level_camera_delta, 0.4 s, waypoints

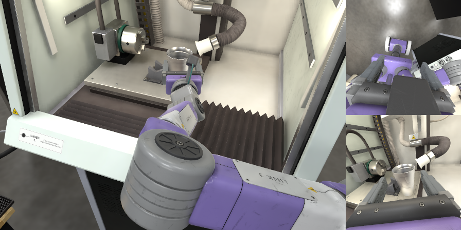R 37 390 665, -2 3 100, 100 -1 2, 85. L 63 165 -80, 0 100 0, -44 0 90, 94. Camera 516, 2 67 75, 100 -3 0

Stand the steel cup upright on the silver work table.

R500475484500500500500 L500501500
